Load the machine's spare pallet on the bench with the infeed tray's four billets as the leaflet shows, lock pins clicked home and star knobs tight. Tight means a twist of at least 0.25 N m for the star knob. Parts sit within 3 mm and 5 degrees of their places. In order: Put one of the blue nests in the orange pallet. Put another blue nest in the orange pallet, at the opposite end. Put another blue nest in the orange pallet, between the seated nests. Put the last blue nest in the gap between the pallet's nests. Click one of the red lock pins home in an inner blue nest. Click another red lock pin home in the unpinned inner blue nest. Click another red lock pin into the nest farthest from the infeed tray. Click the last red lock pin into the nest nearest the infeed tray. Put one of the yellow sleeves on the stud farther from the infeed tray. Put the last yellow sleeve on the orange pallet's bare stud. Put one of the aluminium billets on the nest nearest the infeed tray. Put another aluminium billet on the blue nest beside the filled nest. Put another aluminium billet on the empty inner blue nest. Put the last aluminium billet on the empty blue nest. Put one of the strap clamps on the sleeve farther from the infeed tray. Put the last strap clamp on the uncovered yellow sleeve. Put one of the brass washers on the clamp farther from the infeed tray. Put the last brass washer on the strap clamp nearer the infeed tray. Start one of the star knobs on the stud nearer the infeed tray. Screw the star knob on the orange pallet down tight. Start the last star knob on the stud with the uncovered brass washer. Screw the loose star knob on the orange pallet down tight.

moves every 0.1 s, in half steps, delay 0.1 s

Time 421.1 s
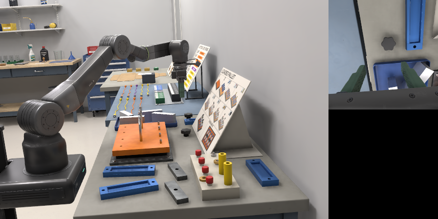C513 R518583674500600500505500400070e449514613

R541552419
R527554419
R515548426
R506536446
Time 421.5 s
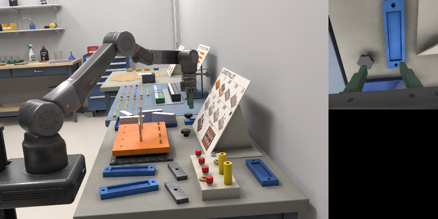C513 R525595658499600500505500400064e453509606

R501524462
R501512481
hold
hold
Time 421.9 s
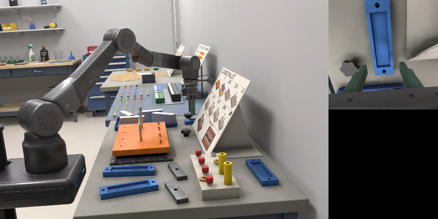C513 R526598653500600500505500400064e453508604

hold
hold
R496498498
R495496496
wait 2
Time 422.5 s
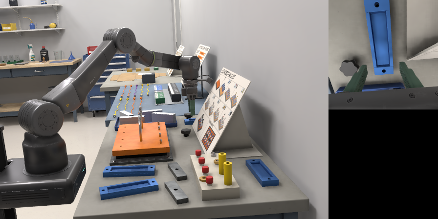C513 R525598653500600500505500400064e453507604

hold
R500516500
R500536500
R500544500
R499536498
